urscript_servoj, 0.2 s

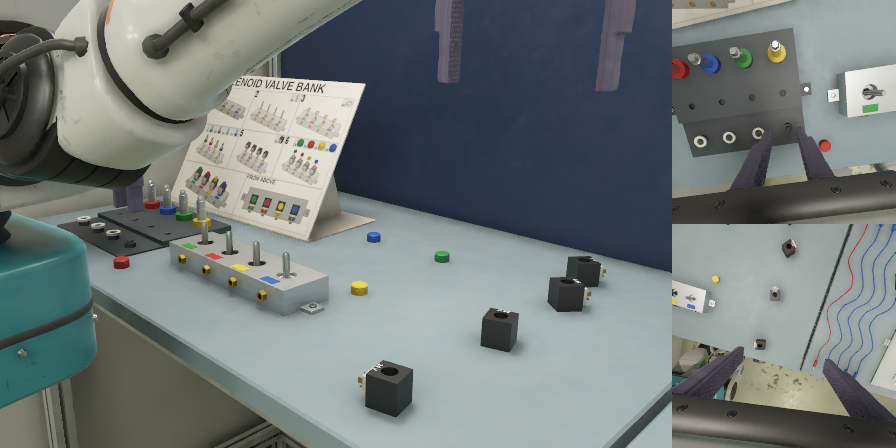R joints 163 63 -132 92 -61 115 -156, 360 -419 308, 0 0 -100, 0 -100 0, 128. L joints 121 54 -122 107 105 -78 38, 441 276 67, 0 -1 -100, -15 -99 1, 40. Torso joints 356. Base. Camera -188 -635 339, 77 58 -28, 60 -80 1
servoj([2.8400, 1.1039, -2.2999, 1.6018, -1.0567, 2.0091, -2.7262]) # right
rq_move(0) # right
servoj([2.1041, 0.9370, -2.1349, 1.8729, 1.8358, -1.3647, 0.6684]) # left
rq_move(175) # left
set_torso([0.356])
set_base([0.000, 0.000, 0.0000])

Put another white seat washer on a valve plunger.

servoj([2.8395, 1.1031, -2.2998, 1.6010, -1.0571, 2.0094, -2.7270]) # right
servoj([2.0873, 1.0284, -2.1541, 1.8474, 1.7855, -1.3795, 0.5707]) # left
set_base([0.000, 0.000, -0.0004])
